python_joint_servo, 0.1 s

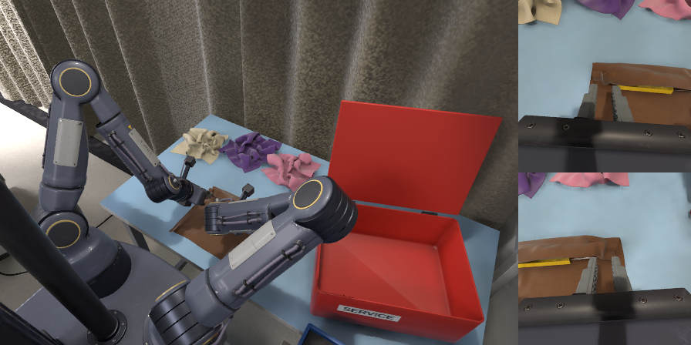R joints 18 44 45 138 -124 63 119, 427 -112 53, 66 0 -75, 0 -100 0, 20. L joints -16 38 16 135 -119 48 134, 425 74 53, 66 1 -76, 1 -100 0, 20. Torso joints 515. Base. Camera -66 -451 868, 59 38 -72, 54 -84 0
right.servo_j([0.315, 0.774, 0.793, 2.405, -2.159, 1.095, 2.077])
right.gripper.move(0.020)
left.servo_j([-0.271, 0.666, 0.276, 2.348, -2.076, 0.845, 2.338])
left.gripper.move(0.020)
torso.move(0.515)
base.move(0.000, 0.000, 0.000)

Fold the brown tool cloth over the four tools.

right.servo_j([0.324, 0.692, 0.839, 2.381, -1.915, 0.986, 1.930])
right.gripper.move(0.021)
left.servo_j([-0.279, 0.588, 0.278, 2.328, -1.820, 0.721, 2.114])
left.gripper.move(0.023)
